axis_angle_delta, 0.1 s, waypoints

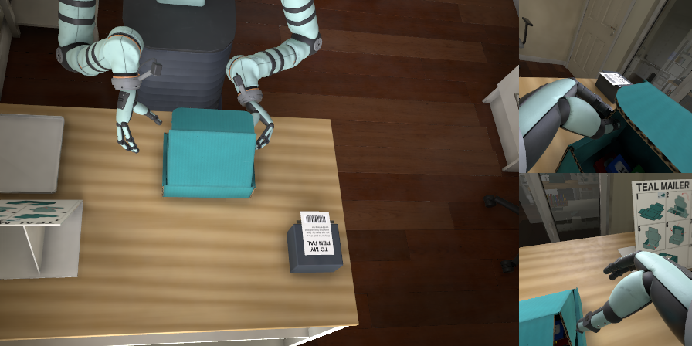R 499 -87 178, 33 57 -75, 79 -60 -12, 74, tips 13 -4 105, 18 83 106, 3 83 106. L 485 182 113, 87 -37 -32, -38 -93 4, 0, tips 15 -31 104, 17 -43 106, 4 -43 105. Base. Camera 1066 -64 1221, -40 21 -89, 7 98 19

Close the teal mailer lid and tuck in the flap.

right position: 1.0 0.4 2.2; rotation: -0.45 0.54 0.71 12.9; gripper: 7.5; thumb: 0.0 -0.1 0.0; middle: 0.0 0.0 0.0
left position: 0.1 0.0 -0.1; rotation: 0.12 0.97 -0.22 0.6; gripper: 0.1; thumb: 0.0 -1.0 -0.3; index: 0.0 0.9 -0.3; middle: 0.0 0.4 -0.2
base: 0.0 0.0 0.0
